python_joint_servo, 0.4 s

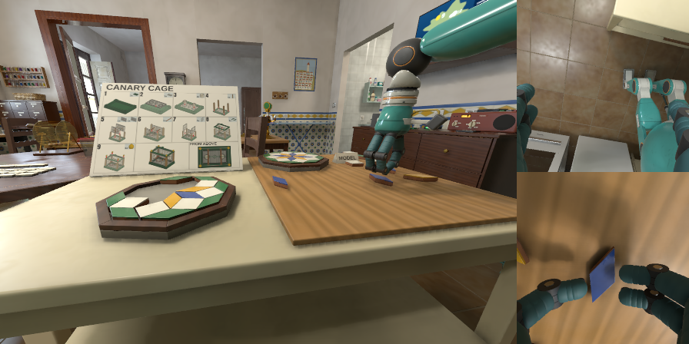R joints 103 100 -87 100 101 -73 -82, 484 -444 35, 1 1 -100, -25 97 1, 27, tips 0 -22 130, 12 22 131, -12 21 131. L joints 147 119 -78 131 -53 113 -40, 289 357 268, 0 0 -100, 0 -100 0, 126, tips 0 75 145, 12 -74 147, -12 -74 147. Torso joints 366. Base. Head -19 16. Camera 181 -30 155, 91 -31 -27, -32 -95 0
right.servo_j([1.803, 1.737, -1.512, 1.748, 1.763, -1.273, -1.430])
right.gripper.move(0.027)
right.move_thumb(0.000, -0.022, 0.130)
right.move_index(0.012, 0.022, 0.131)
right.move_middle(-0.012, 0.021, 0.131)
left.servo_j([2.564, 2.070, -1.364, 2.278, -0.921, 1.970, -0.695])
left.gripper.move(0.126)
left.move_thumb(0.000, 0.075, 0.145)
left.move_index(0.012, -0.074, 0.147)
left.move_middle(-0.012, -0.074, 0.147)
torso.move(0.366)
base.move(0.000, 0.000, 0.000)
head.move(-0.325, 0.278)

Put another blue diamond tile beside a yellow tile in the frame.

right.servo_j([1.774, 1.726, -1.520, 1.748, 1.750, -1.236, -1.425])
right.move_thumb(0.000, -0.023, 0.130)
head.move(-0.323, 0.278)
